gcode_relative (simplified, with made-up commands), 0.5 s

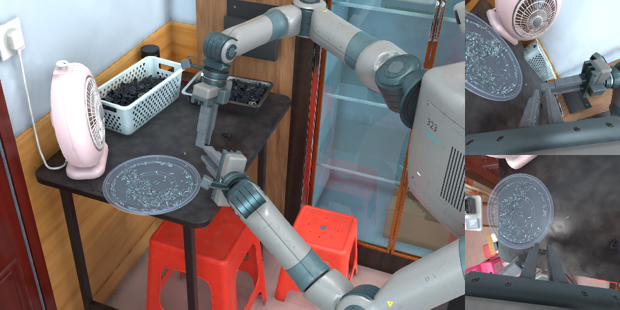R 474 -519 97, 25 11 -96, -75 -61 -26, 18. L 486 -447 104, 1 -99 -14, -31 -14 94, 15. Camera 905 760 993, -31 -76 -57, -93 37 0

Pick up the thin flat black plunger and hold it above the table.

T1 G91 G1 X6.8 Y31.9 Z10.3 A9.3 B3.3 C-28.6 S0.0
